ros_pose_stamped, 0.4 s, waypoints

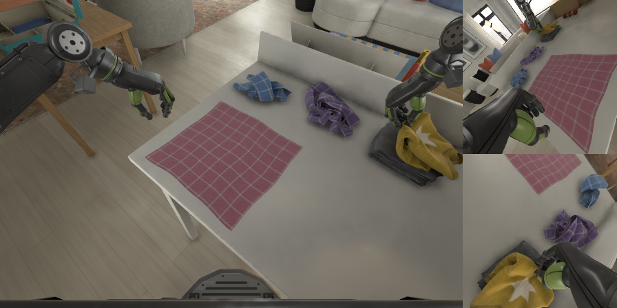R 501 -469 956, -26 -51 -82, 42 71 -57, 0, tips 15 47 123, 23 59 126, 3 57 124, -12 51 122, -28 53 109. L 514 193 981, 0 0 -100, -34 94 0, 25, tips 15 -26 125, 21 -67 125, 4 -67 125, -13 -67 122, -28 -69 109. Base. Head 0 54. Camera 97 -1 1376, 59 0 -81, 0 -100 0
right_pose: {position: {x: 0.5005, y: -0.4692, z: 0.9563}, orientation: {x: -0.247, y: -0.922, z: 0.293, w: 0.062}}
right_gripper: {position: 0.0000}
right_thumb: {thumb_x: 0.0154, thumb_y: 0.0471, thumb_z: 0.1226}
right_index: {index_x: 0.0231, index_y: 0.0594, index_z: 0.1265}
right_middle: {middle_x: 0.0031, middle_y: 0.0570, middle_z: 0.1238}
right_ring: {ring_x: -0.0121, ring_y: 0.0515, ring_z: 0.1219}
right_little: {little_x: -0.0279, little_y: 0.0531, little_z: 0.1094}
left_pose: {position: {x: 0.5138, y: 0.1931, z: 0.9806}, orientation: {x: -0.173, y: 0.985, z: 0.001, w: 0.001}}
left_gripper: {position: 0.0255}
left_thumb: {thumb_x: 0.0150, thumb_y: -0.0263, thumb_z: 0.1248}
left_index: {index_x: 0.0209, index_y: -0.0667, index_z: 0.1254}
left_middle: {middle_x: 0.0037, middle_y: -0.0669, middle_z: 0.1252}
left_ring: {ring_x: -0.0127, ring_y: -0.0668, ring_z: 0.1220}
left_little: {little_x: -0.0277, little_y: -0.0691, little_z: 0.1093}
base: {forward: 0.0000, left: 0.0000, turn_left: 0.000}
head: {pan: 0.000, tilt: 0.942}

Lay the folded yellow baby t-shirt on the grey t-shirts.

right_pose: {position: {x: 0.5093, y: -0.4563, z: 0.9324}, orientation: {x: -0.245, y: -0.906, z: 0.336, w: 0.076}}
right_thumb: {thumb_x: 0.0212, thumb_y: 0.0843, thumb_z: 0.0973}
right_index: {index_x: 0.0190, index_y: 0.0319, index_z: 0.1132}
right_middle: {middle_x: 0.0043, middle_y: 0.0469, middle_z: 0.1189}
right_ring: {ring_x: -0.0121, ring_y: 0.0514, ring_z: 0.1219}
right_little: {little_x: -0.0278, little_y: 0.0530, little_z: 0.1094}
left_pose: {position: {x: 0.5136, y: 0.1932, z: 0.9807}, orientation: {x: -0.173, y: 0.985, z: 0.000, w: 0.001}}
left_gripper: {position: 0.0258}
left_thumb: {thumb_x: 0.0148, thumb_y: -0.0264, thumb_z: 0.1248}
left_middle: {middle_x: 0.0037, middle_y: -0.0668, middle_z: 0.1252}
left_ring: {ring_x: -0.0127, ring_y: -0.0669, ring_z: 0.1220}
left_little: {little_x: -0.0276, little_y: -0.0692, little_z: 0.1093}
base: {forward: -0.0002, left: 0.0000, turn_left: 0.000}
